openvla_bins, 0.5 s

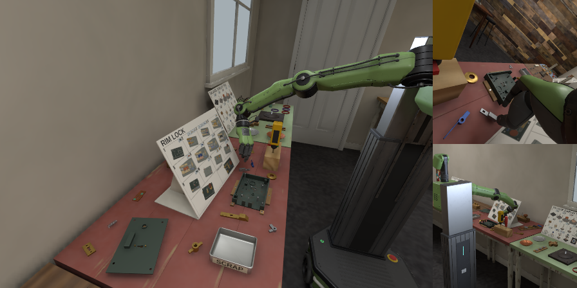R 130 62 943, -13 92 38, 16 40 -90, 10, tips 15 29 125, 15 65 126, 7 43 74, -10 40 66. Base. Camera 550, 3 -89 -45

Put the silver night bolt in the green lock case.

128 128 128 128 128 128 28 128 128 128 128 128 128 128 128 128 128 128 128 103 127 139
